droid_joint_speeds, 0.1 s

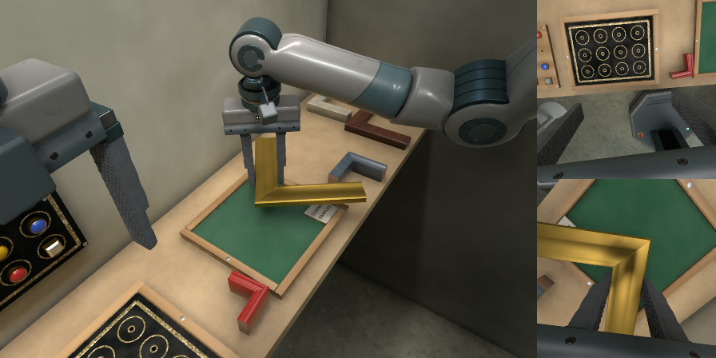R joints 35 7 -22 77 19 -107 77, 654 -167 74, 0 0 -100, 83 55 0, 45. L joints 80 46 -83 112 -96 93 -114, 564 231 300, 0 0 -100, 0 -100 0, 128. Torso joints 945. Base. Camera 342 271 553, 43 -61 -67, -84 -54 -5

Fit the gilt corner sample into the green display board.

[0.15, -0.23, 0.05, -0.35, -0.15, 0.08, 0.69, 0.72, 0.00, 0.00, 0.00, 0.00, 0.00, 0.00, 0.00, 0.00, 0.001, 0.000, 0.000, 0.00]
